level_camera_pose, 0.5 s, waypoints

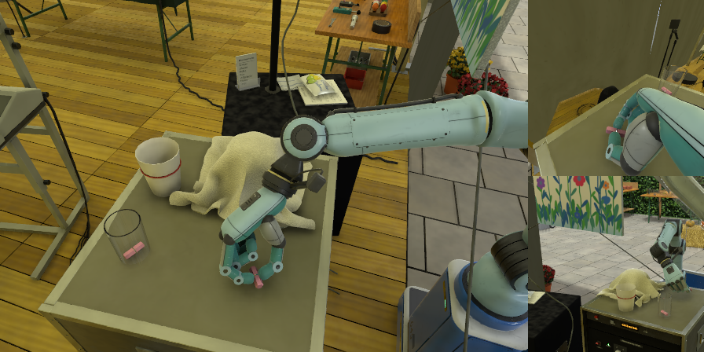R -1 541 297, 15 84 -53, -96 0 -28, 1, tips 21 41 128, 22 66 129, 8 53 75, -12 50 67, -26 49 61. Camera 571, 2 69 72, 100 -3 0
R500635324515584447404500472001t500500500i500500500m500500500r500500500l500500500

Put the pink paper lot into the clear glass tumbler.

R479616330497578437400498502001t500504498i501496498m500499503r500499502l501499502
